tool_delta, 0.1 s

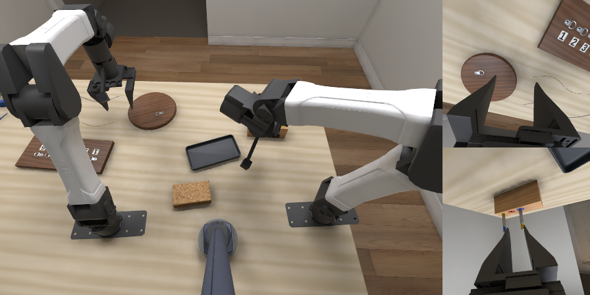R 135 513 388, 32 63 71, -93 5 37, 28. L -326 519 474, 0 100 -5, -99 0 -10, 75. Camera 631, 0 85 53, 100 0 0

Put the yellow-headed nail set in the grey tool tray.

R503503504501496503500
